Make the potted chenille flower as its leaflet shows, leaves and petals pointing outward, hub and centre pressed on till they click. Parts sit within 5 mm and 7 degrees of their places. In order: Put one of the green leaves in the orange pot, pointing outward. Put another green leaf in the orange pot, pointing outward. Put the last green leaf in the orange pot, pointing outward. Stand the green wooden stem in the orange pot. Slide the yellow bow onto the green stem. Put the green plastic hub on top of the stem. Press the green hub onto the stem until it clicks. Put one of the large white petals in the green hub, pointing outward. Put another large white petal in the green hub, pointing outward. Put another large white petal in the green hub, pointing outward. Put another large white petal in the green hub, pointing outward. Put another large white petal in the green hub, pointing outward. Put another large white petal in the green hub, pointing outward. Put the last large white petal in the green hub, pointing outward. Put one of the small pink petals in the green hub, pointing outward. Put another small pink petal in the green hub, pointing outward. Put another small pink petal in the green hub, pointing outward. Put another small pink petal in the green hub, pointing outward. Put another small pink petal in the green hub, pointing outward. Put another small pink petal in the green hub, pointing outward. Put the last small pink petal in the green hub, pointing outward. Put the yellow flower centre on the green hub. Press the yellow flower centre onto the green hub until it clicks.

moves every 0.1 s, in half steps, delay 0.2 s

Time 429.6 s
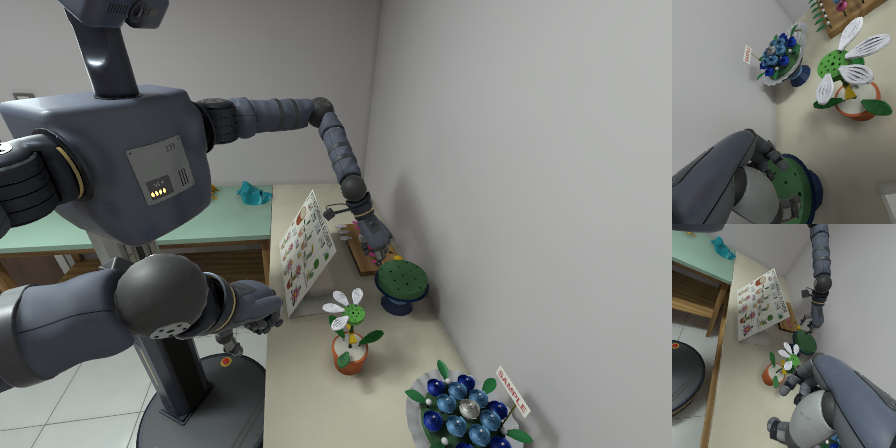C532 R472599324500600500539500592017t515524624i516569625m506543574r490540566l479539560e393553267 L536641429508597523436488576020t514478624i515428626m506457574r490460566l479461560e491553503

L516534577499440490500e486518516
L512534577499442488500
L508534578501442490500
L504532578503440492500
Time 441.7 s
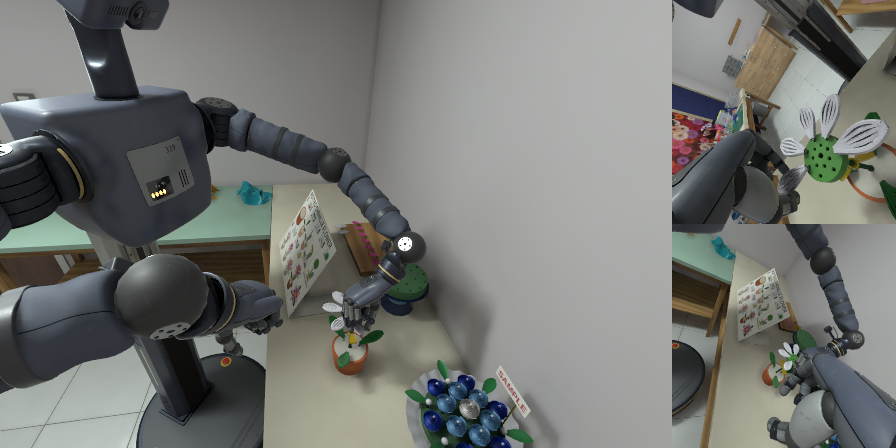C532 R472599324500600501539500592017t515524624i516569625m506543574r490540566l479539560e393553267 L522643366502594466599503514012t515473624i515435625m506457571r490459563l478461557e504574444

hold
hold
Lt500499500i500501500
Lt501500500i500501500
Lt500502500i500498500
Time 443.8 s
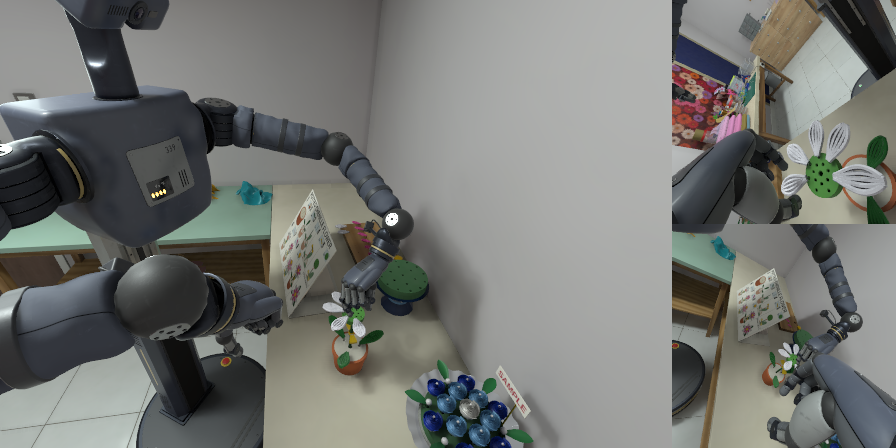C532 R472599324500600501539499592017t515524624i516569625m506543574r490540566l479539560e393553267 L522636374511595471591502542020t515478624i516429625m506457574r490460566l479461559e506568464

L519500548510438503500
L523500550510436503500
L525500550511436505500
L525500552509438507500e491460531
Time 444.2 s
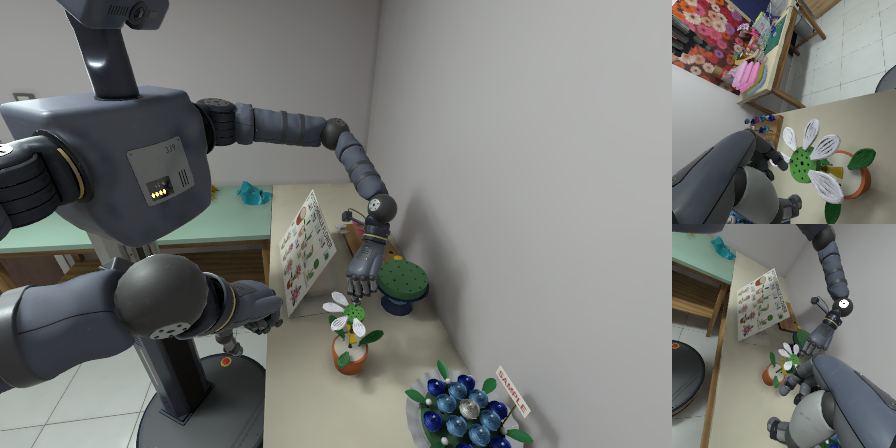C532 R471599324500600501539499592017t515524624i516569625m506543574r490540566l479539560e393553267 L525636385520597486562499579020t515478624i516429625m506457574r490460566l479461559e504562478

L528500553509438507500
L528502555509438507500
L524504556507436507500
L522504560505436506500
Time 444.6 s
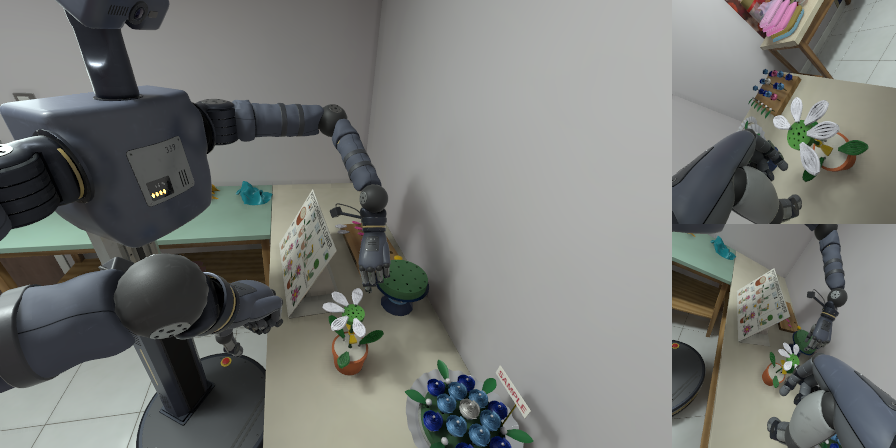C532 R472599324500600501539500592017t515524624i516569625m506543574r490540566l479539560e393553267 L532636398519598505513493599020t515478624i516429625m506457574r490460566l479461559e501553486

L520504562503436506500
L519506564502436504500
L517508565502436502500
L515508565500436502500e479508534
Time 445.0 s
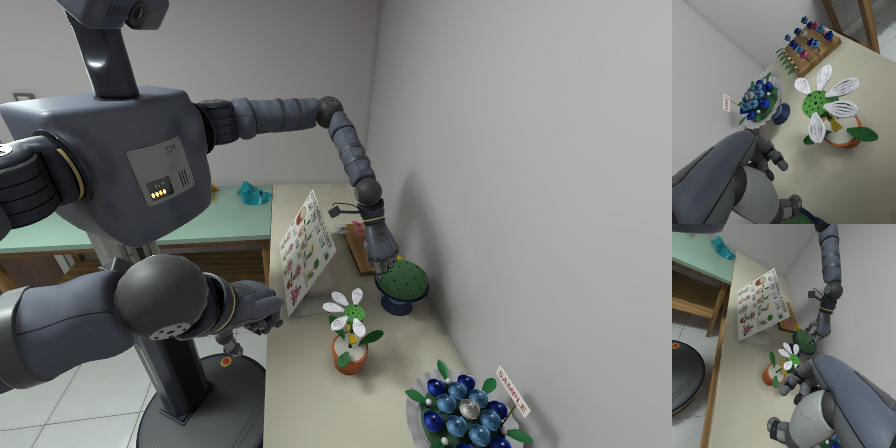C532 R472599324500600501539499592017t515524624i516569625m506543574r490540566l479539560e393553267 L536637412509599515467489594020t515478624i516429625m506457574r490460566l479461559e498550493

Re498502500 L513508567500436500500e479508532
L513508569502436498500e477510533
L509510569502436498500e479512528
L507512572504438496500e484512520
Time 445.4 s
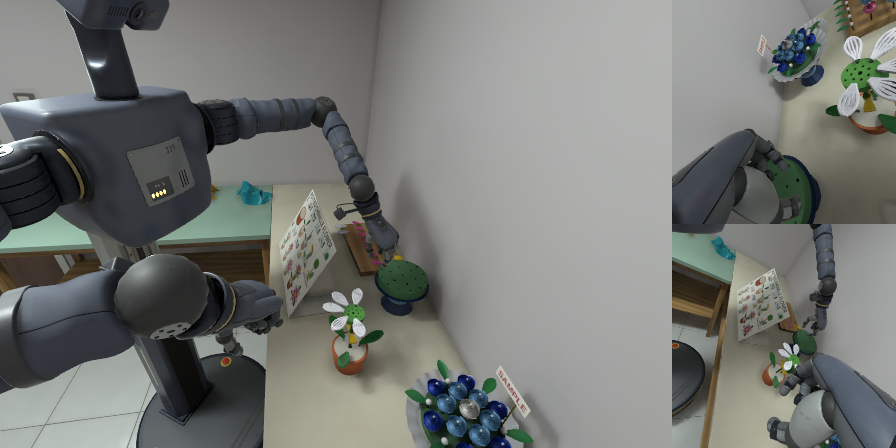C532 R472599324500600501539499592017t515524624i516569625m506543574r490540566l479539560e393554267 L539639424501599517432488572020t515478624i516429625m506457574r490460566l479461559e493552500

L505512572504438496500e486508518
L505512572504438496500e489510511
L503514572506438495500e493506509
L502516574508438497500
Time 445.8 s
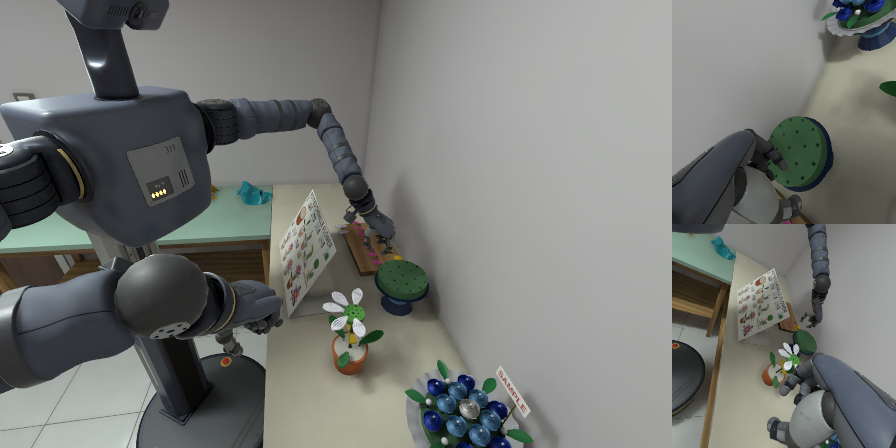C532 R471599324500600501539500592017t515524624i516569625m506543574r490540566l479539560e393554267 L541642442494598517404490527020t515478624i516429625m506457574r490460566l479461559e489554506

L502516574508438497500
L500514574508438497500
L496518577508438497500
L496518577506438499500
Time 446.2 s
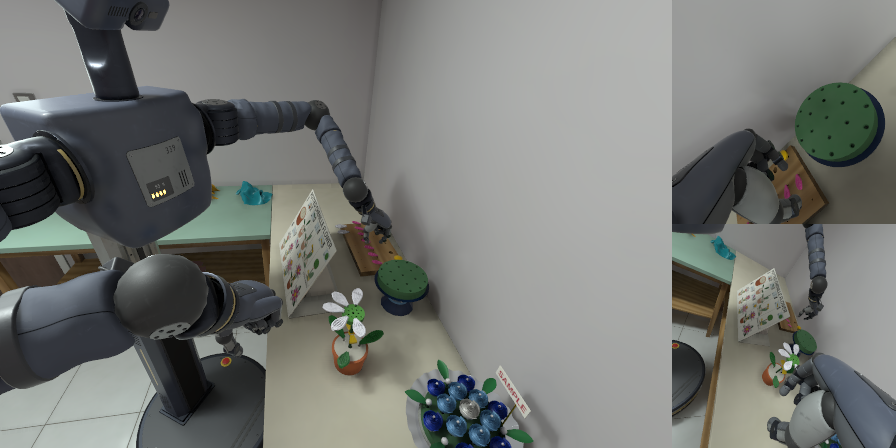C532 R471599324500600501539500592017t515524624i516569625m506543574r490540566l479539560e393554267 L541644456489598518401492485020t515478624i516429625m506457574r490460566l479461559e488556507

L494520577506438499500e502502498
L492522577506440499500
L490522577506440499500
L486524580506440501500
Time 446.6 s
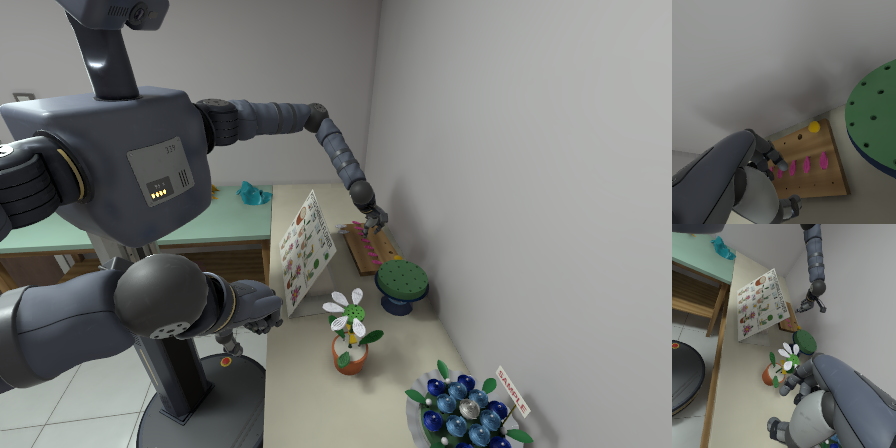C532 R471599324500600501539500592017t515524624i516569625m506543574r490540566l479539560e393554267 L540649475482597515423495437020t515478624i516429625m506457574r490460566l479461559e487558507

L482526580504440500500
L478530583504440500500
L474532583504442500500
L470534583504444500500
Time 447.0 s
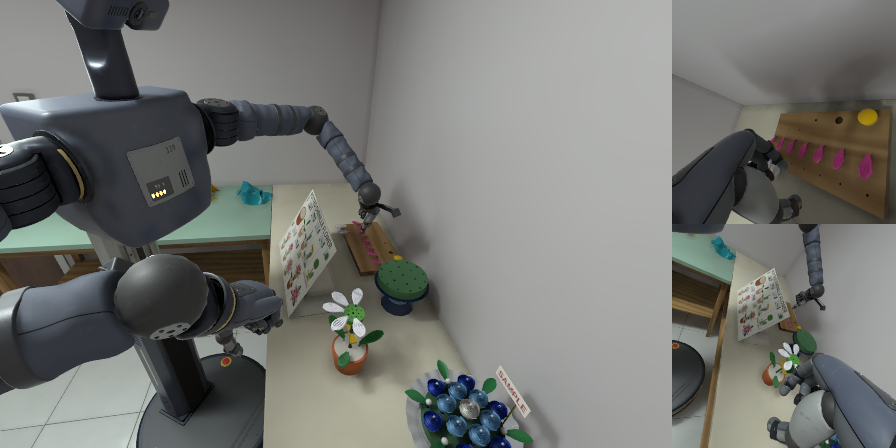C532 R472599324500600501539499592017t515524624i516569625m506543574r490540566l479539560e393554267 L537654492476597509459498409020t515478624i516429625m506457574r490460566l479461559e487561508

L467536586504446500500
L467538590504452498500e496516502
L469538594504458498500e492514503
L472536597502472500500e492518503
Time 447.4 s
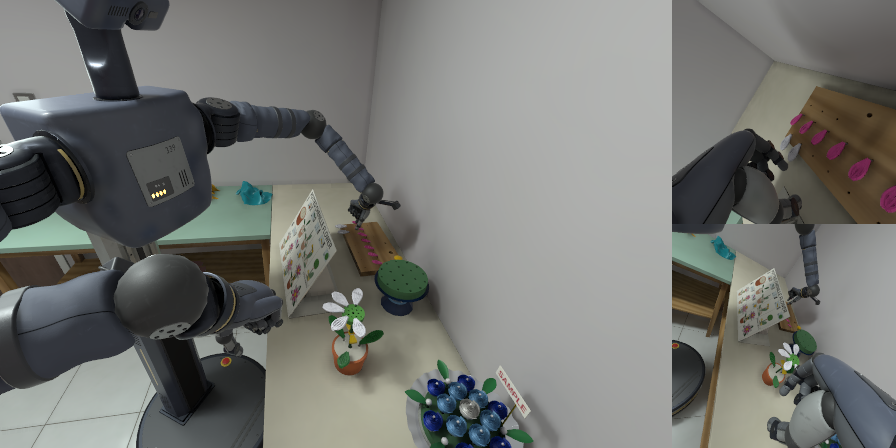C532 R472599324500600501539499592017t515524624i516569625m506543574r490540566l479539560e393554267 L531661508475597501496500400020t515478624i516429625m506457574r490460566l479461559e485564509

L476534599502488500500
L480536582502500500500
L483542550500506500500
L488536521500506500500
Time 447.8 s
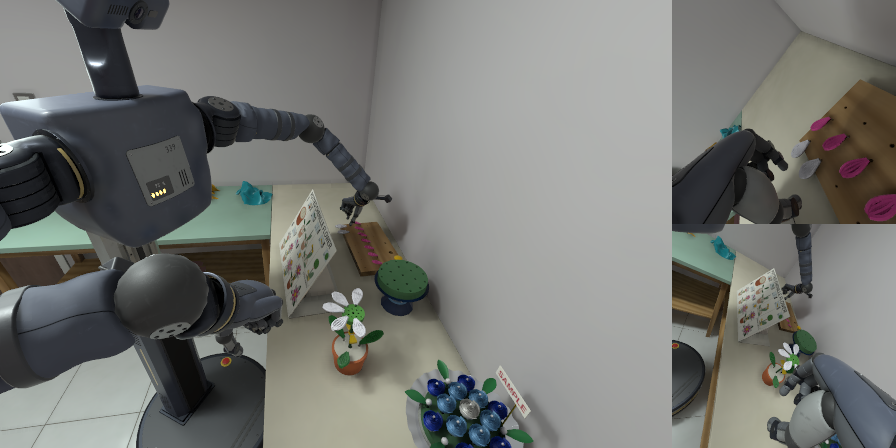C532 R472599324500600501539499592017t515524624i516569625m506543574r490540566l479539560e393554267 L525669529476597496523502403020t515478624i516429625m506457574r490460566l479461559e483568510

L496518504
hold
hold
hold
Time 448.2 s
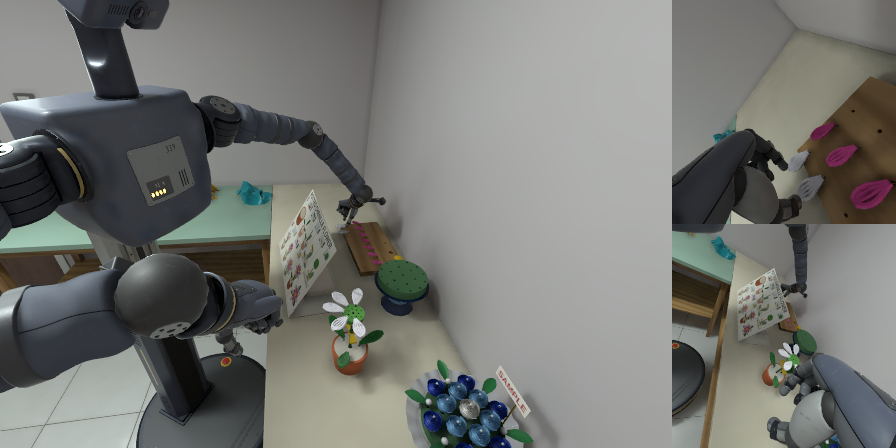C532 R472599324500600501539500592017t515524624i516569625m506543574r490540566l479539560e393554267 L522677539476597497520502402020t515478624i516429625m506457574r490460566l479461559e483573508

L494522501500502500500t500501500i500499500
L488544499500502502500
L488550497
L490544499
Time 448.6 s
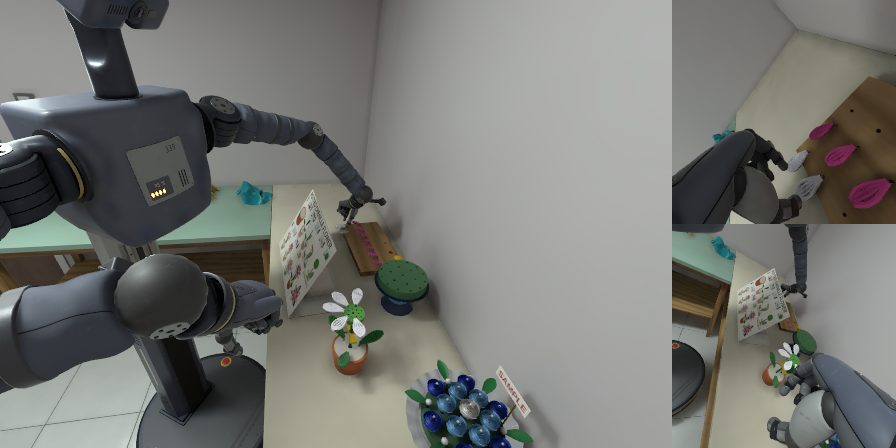C532 R471599324500600501539500592017t515524624i516569625m506543574r490540566l479539560e393554267 L522679539476597497519502402020t515478624i516429625m506457574r490460566l479461559e483574508

L490536499
L492526499
L496514498
hold
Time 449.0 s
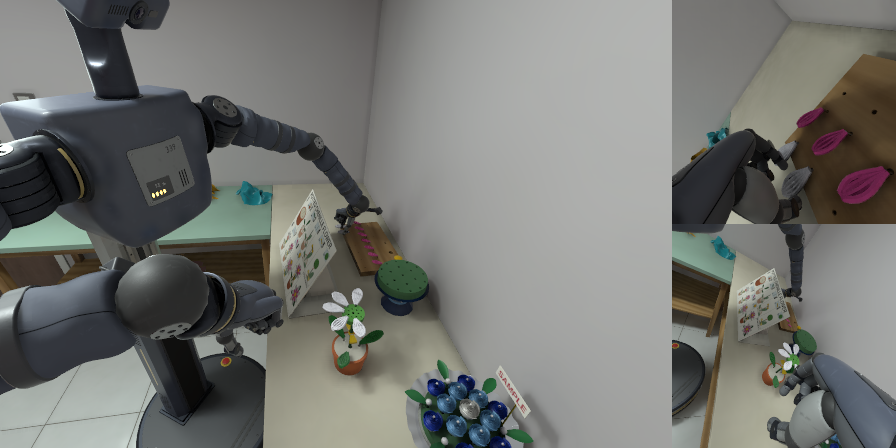C532 R472599324500600501539500592017t515524624i516569625m506543574r490540566l479539560e393554267 L519688538475597498519503402021t515478624i516428625m506457574r490460566l479461559e484582503

hold
hold
Lt500495500i500504500
hold
Li499504500
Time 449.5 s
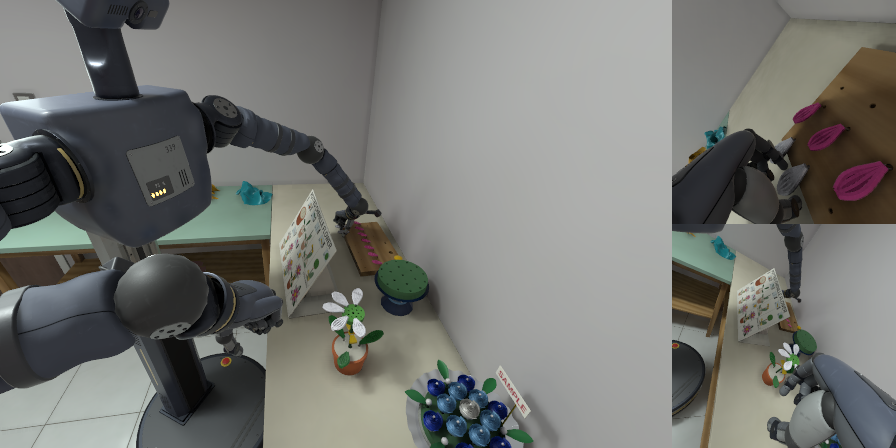C532 R472599324500600501539500592017t515524624i516569625m506543574r490540566l479539560e393554267 L519690538475597498519503402021t515478624i516428625m506457574r490460566l479461559e484584502

Lt499496500i499504500
Lt500496500i500505500
Lt500498499i500503499
Lm500500498r500500499l500500499
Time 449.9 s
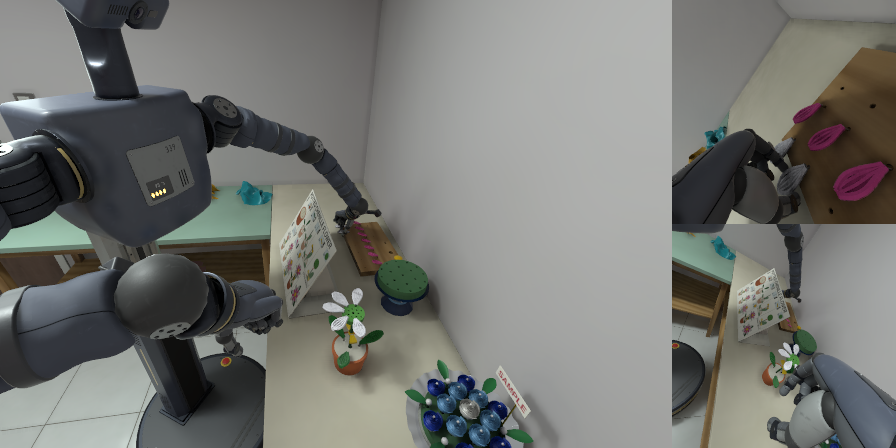C532 R472599324500600501539500592017t515524624i516569625m506543574r490540566l479539560e393554267 L519690538475597498519503402014t515474625i515432626m506457574r490460566l479461559e484584502

Lr500499498l500500498
Lt500497500m500500497
Lr500499498l500500498
hold
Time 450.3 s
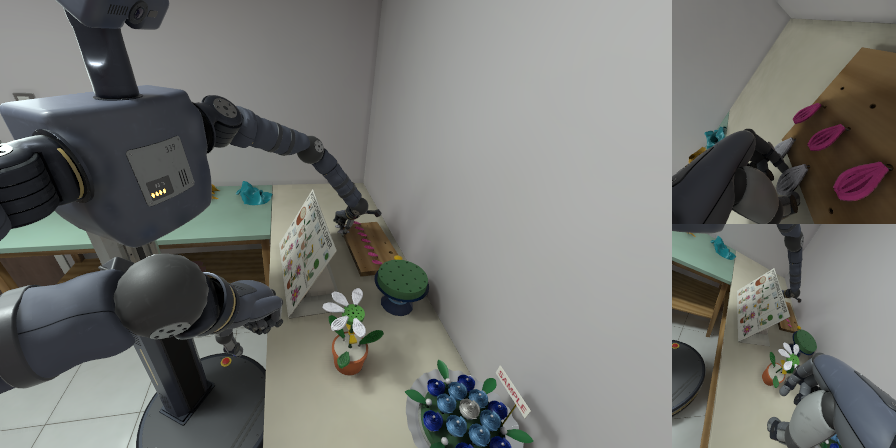C532 R472599324500600501539500592017t515524624i516569625m506543574r490540566l479539560e393554267 L519690538475597498519503402014t515474624i515433625m506457573r490460565l479461558e484584502

L498494500
L498486500
L500480500
L500478500
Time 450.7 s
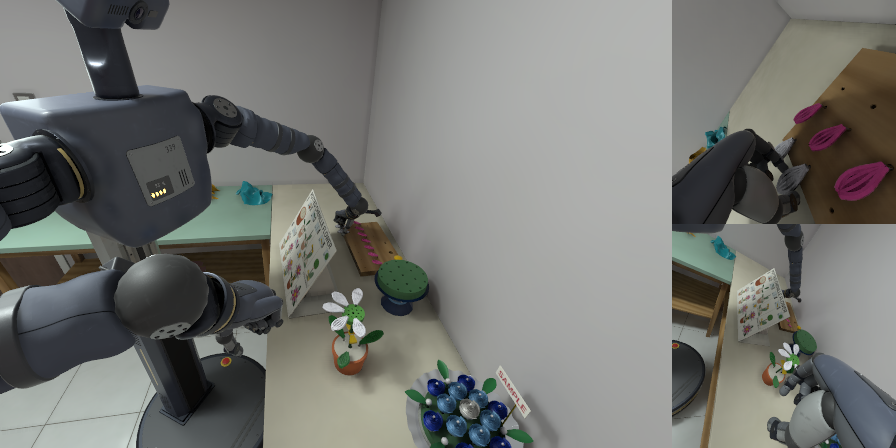C532 R472599324500600501539500592017t515524624i516569625m506543574r490540566l479539560e393554267 L519689538475597498519503402013t515473625i515433625m506457571r490459563l479461557e483583502

L501476492
L506476477498498500500
L514468456498498498500e509468507
L520456438498502498500
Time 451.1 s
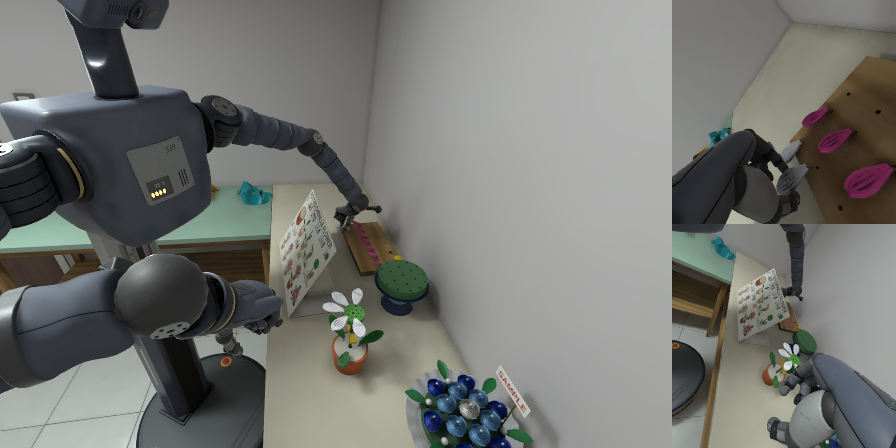C532 R471599324500600501539500592017t515524624i516569625m506543574r490540566l479539560e393554267 L519685538475597498519503402013t515473624i515433625m506457571r490459563l479461557e483578506

L526448423498506498500i500502500m500500499r500500499
L530444419498512500500
L536442416498522500500
L540442417498530498500t500497499i500503500
